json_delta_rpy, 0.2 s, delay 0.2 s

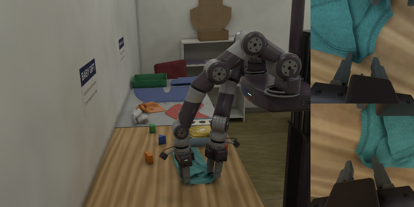R 329 192 46, 11 -2 -99, 41 -91 6, 43. L 453 198 34, -6 -5 -100, -25 97 -3, 43. Base. Camera 528 1400 734, 3 -96 -29, -100 -1 -5

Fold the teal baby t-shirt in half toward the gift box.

{"right": {"position": {"x": 0.3, "y": -0.2, "z": -7.2}}, "left": {"position": {"x": -0.3, "y": -0.4, "z": -3.6}, "rotation": {"roll": 0.3, "pitch": 0.1, "yaw": 1.6}}}
